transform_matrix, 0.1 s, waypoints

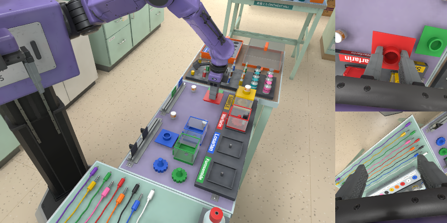R 355 -47 410, 0 0 -100, 0 100 0, 94. L 370 615 87, 0 0 -100, -44 90 0, 32. Base. Camera 840 -46 704, -56 48 -68, 65 76 0
right matrix: -1.000 0.001 0.001 0.355 0.001 1.000 0.000 -0.047 -0.001 0.000 -1.000 0.410; gripper: 0.094
left matrix: -0.899 -0.438 0.002 0.370 -0.438 0.899 0.002 0.615 -0.003 0.001 -1.000 0.087; gripper: 0.032
base: 0.000 0.000 0.000

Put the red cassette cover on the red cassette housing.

right matrix: -1.000 0.001 0.000 0.355 0.001 1.000 0.000 -0.047 0.000 0.000 -1.000 0.410
left matrix: -0.901 -0.434 -0.003 0.470 -0.434 0.901 0.003 0.609 0.001 0.004 -1.000 0.137; gripper: 0.000
